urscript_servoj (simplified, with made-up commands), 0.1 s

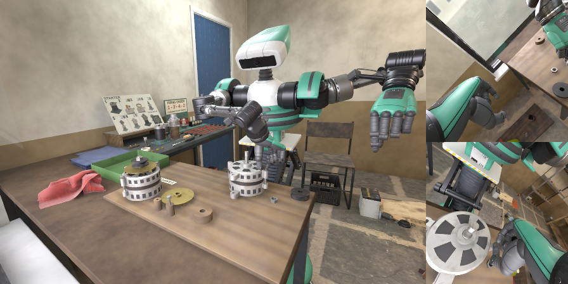R joints 92 -7 -86 56 118 -96 -98, 409 141 103, 1 1 -100, -96 29 -1, 1, tips 17 35 107, 18 59 109, 6 43 74, -10 40 66, -22 39 59. L joints 62 116 -47 123 108 -53 0, 399 416 221, 0 1 -100, -98 21 0, 19, tips 15 -23 124, 15 -71 125, 6 -44 74, -10 -40 66, -21 -39 60. Torso joints 228. Base. Camera 1018 360 371, -79 -56 -25, -57 82 -5
right: servoj([1.6112, -0.1228, -1.4934, 0.9829, 2.0678, -1.6786, -1.7039])
right: rq_move(253)
right: set_thumb([0.017, 0.035, 0.107])
right: set_index([0.018, 0.059, 0.109])
right: set_middle([0.006, 0.043, 0.074])
right: set_ring([-0.010, 0.040, 0.066])
right: set_little([-0.022, 0.039, 0.059])
left: servoj([1.0900, 2.0306, -0.8200, 2.1399, 1.8764, -0.9295, 0.0044])
left: rq_move(205)
left: set_thumb([0.015, -0.023, 0.124])
left: set_index([0.015, -0.071, 0.125])
left: set_middle([0.006, -0.044, 0.074])
left: set_ring([-0.010, -0.040, 0.066])
left: set_little([-0.021, -0.039, 0.060])
set_torso([0.228])
set_base([0.000, 0.000, 0.0000])

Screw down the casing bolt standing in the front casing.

right: servoj([1.6065, -0.1005, -1.4893, 1.0127, 2.0668, -1.6489, -1.6575])
right: rq_move(255)
right: set_thumb([0.019, 0.047, 0.099])
right: set_index([0.021, 0.045, 0.100])
right: set_middle([0.006, 0.043, 0.072])
right: set_ring([-0.010, 0.040, 0.063])
right: set_little([-0.021, 0.039, 0.057])
left: servoj([1.0889, 2.0293, -0.8181, 2.1400, 1.8748, -0.9305, 0.0065])
left: rq_move(204)
left: set_ring([-0.010, -0.040, 0.065])
set_base([0.000, 0.000, -0.0003])
